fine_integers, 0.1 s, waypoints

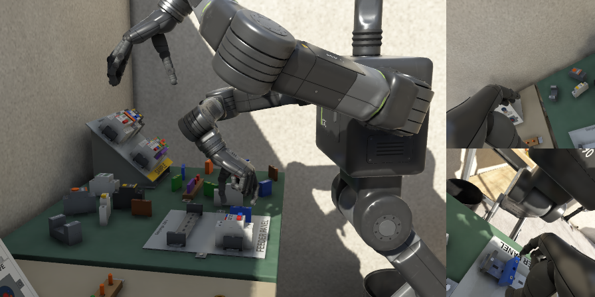R 286 -49 74, -1 2 -100, -98 22 1, 40, tips 15 9 124, 16 84 126, 6 44 66, -10 41 59, -22 41 53. L 496 92 388, 0 0 -100, -100 0 0, 96, tips 15 12 123, 21 -106 124, 4 -106 125, -13 -107 122, -28 -104 102. Base. Camera 376 996 458, -5 -97 -23, -100 4 1
28649,-4878,7412,-19622,24474,250,3998,1512,904,12433,1585,8387,12578,624,4417,6614,-1001,4075,5860,-2206,4066,5310,49555,9162,38778,22214,-22199,-28,9600,1509,1199,12309,2108,-10566,12423,400,-10620,12530,-1252,-10688,12155,-2813,-10438,10221,0,0,0

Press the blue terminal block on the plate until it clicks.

31581,-5358,7653,-19765,24405,255,4036,1521,845,12431,1482,8457,12578,624,4324,7311,-1003,4084,6282,-2106,3866,5710,49608,9226,38756,22220,-22203,-23,9600,1509,1198,12309,2108,-10566,12423,400,-10620,12530,-1252,-10688,12155,-2813,-10438,10221,-65,22,0
